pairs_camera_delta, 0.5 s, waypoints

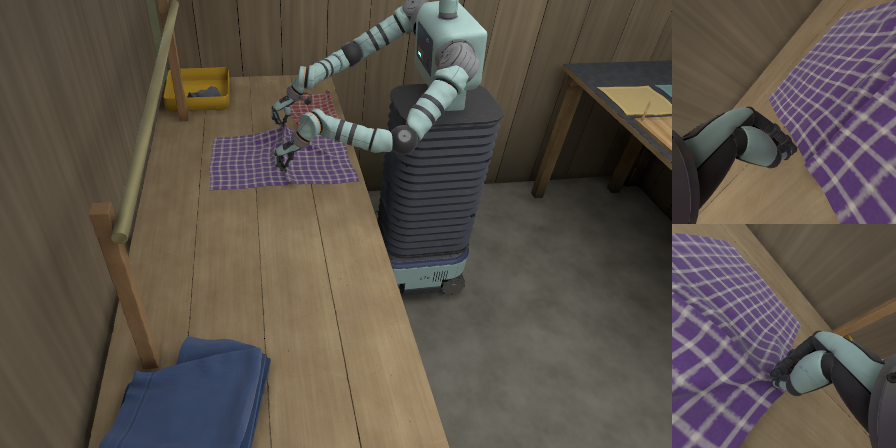R -207 -381 1994, -4 76 65, -99 7 -13, 0, tips 9 31 104, 17 37 104, 5 44 105. L -173 -190 1778, -3 75 66, 99 -8 13, 0, tips 11 -41 102, 18 -39 104, 3 -39 103. Base. Camera 1893, 4 -75 -66

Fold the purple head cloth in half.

R: position x=+1 y=-16 z=-14 rotation rx=+0.0 ry=+0.1 rz=+0.0 thumb thumb_x=+10 thumb_y=+37 thumb_z=-22 index index_x=-3 index_y=-21 index_z=-13 middle middle_x=-1 middle_y=-14 middle_z=-8 | L: position x=+1 y=-16 z=-14 rotation rx=+0.0 ry=+0.1 rz=-0.1 thumb thumb_x=-1 thumb_y=+5 thumb_z=+1 index index_x=+2 index_y=-3 index_z=+2 middle middle_x=-1 middle_y=-3 middle_z=+2 | base forward=+0 left=+0 turn_left=+0.0
